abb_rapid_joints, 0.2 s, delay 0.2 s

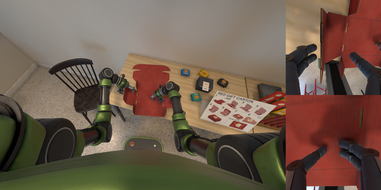R joints -7 5 83 43 -84 94, 492 -92 820, 0 5 -100, -1 -100 -5, 24, tips 0 -22 145, 12 19 146, -12 20 146. L joints 6 7 96 52 -103 96, 502 154 921, 0 -18 -98, -1 -98 18, 69, tips 0 44 146, 12 -42 147, -12 -43 146. Torso joints 715. Base. Camera 94 4 1700, 44 3 -90, 7 -100 0
T_ROB_R: MoveAbsJ [-6.7,5.1,83.3,42.5,-83.6,94.4], vmax, fine, tool0;
T_ROB_R: g_MoveTo 24.5;
T_ROB_R: Set_thumb [0.0,-22.1,145.2];
T_ROB_R: Set_index [11.5,19.3,145.8];
T_ROB_R: Set_middle [-11.5,19.6,145.8];
T_ROB_L: MoveAbsJ [5.8,6.9,96.0,51.6,-103.0,96.0], vmax, fine, tool0;
T_ROB_L: g_MoveTo 69.4;
T_ROB_L: Set_thumb [0.0,43.9,145.6];
T_ROB_L: Set_index [11.5,-42.3,146.7];
T_ROB_L: Set_middle [-11.5,-42.8,146.5];
Set_torso [714.8];
Set_base [0.0,0.0,0.0];

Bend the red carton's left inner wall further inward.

T_ROB_R: MoveAbsJ [-6.5,5.2,82.2,43.0,-83.1,93.6], vmax, fine, tool0;
T_ROB_R: g_MoveTo 26.7;
T_ROB_R: Set_thumb [0.0,-22.2,145.1];
T_ROB_R: Set_index [11.5,21.5,147.4];
T_ROB_R: Set_middle [-11.5,20.8,147.4];
T_ROB_L: MoveAbsJ [2.2,6.8,96.9,51.3,-100.7,98.8], vmax, fine, tool0;
T_ROB_L: g_MoveTo 70.0;
T_ROB_L: Set_index [11.5,-42.5,146.7];
T_ROB_L: Set_middle [-11.5,-42.6,146.5];
Set_base [0.2,0.0,0.0];
